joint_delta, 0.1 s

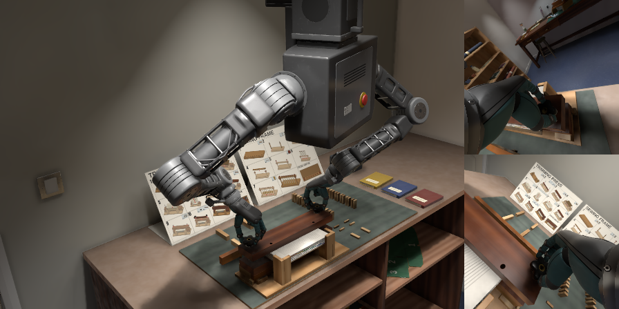R joints -40 42 -60 130 -55 -71 86, 96 -116 160, 0 0 -100, 100 -7 0, 29, tips 4 25 123, 26 72 126, 7 67 124, -10 43 56. L joints 39 56 -91 118 81 -74 -106, 181 187 161, 0 -1 -100, 97 26 0, 26, tips 30 -26 124, 25 -68 126, 1 -66 126, -10 -43 56. Torso joints 755. Base. Camera -661 1316 1059, 57 -72 -39, -80 -60 -6

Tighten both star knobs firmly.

R498493502499501489500504t500497500i500503500m500503500r500500500 L501498495500493490496504t500503500i501497500m500497500r500500500 B500500500
